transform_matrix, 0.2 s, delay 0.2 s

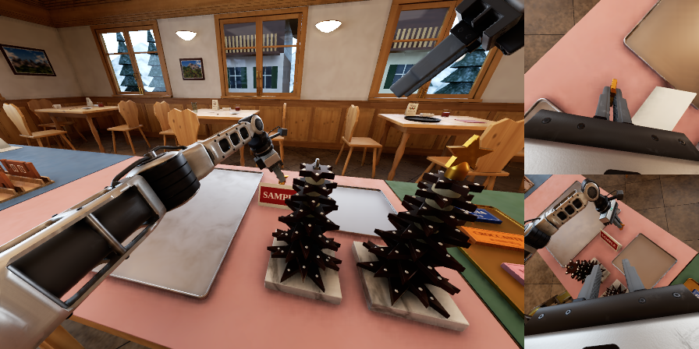R 464 -132 1131, 37 52 -77, 81 -58 0, 38. L 675 68 844, 23 -44 -87, -88 -47 0, 7. Base. Camera 130 19 1131, 87 19 -45, 21 -98 0
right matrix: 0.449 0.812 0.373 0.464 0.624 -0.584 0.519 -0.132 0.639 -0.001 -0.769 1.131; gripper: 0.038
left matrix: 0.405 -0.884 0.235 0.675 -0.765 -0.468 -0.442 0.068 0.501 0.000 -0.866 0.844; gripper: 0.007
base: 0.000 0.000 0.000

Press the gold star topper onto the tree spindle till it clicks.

left matrix: 0.332 -0.923 0.195 0.646 -0.799 -0.385 -0.462 0.060 0.502 -0.002 -0.865 0.920; gripper: 0.000
